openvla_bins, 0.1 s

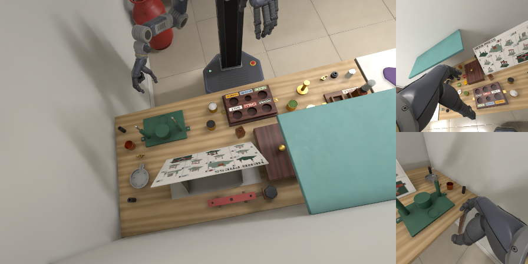R -247 -232 1049, 42 64 64, -80 60 -6, 66, tips 15 6 124, 24 87 125, 6 88 125, -10 40 66, -22 39 60. L 159 -334 631, 9 33 94, -40 -85 34, 96, tips 15 12 123, 21 -106 124, 4 -106 125, -13 -107 122, -28 -104 102. Base. Camera 999, -16 -31 -94

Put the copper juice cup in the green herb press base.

128 127 128 128 128 128 176 128 128 128 128 128 128 128 128 128 128 128 128 128 128 128 128 127 128 128 128 128 255 128 128 128 128 128 128 128 128 128 128 128 128 128 128 128 132 127 127
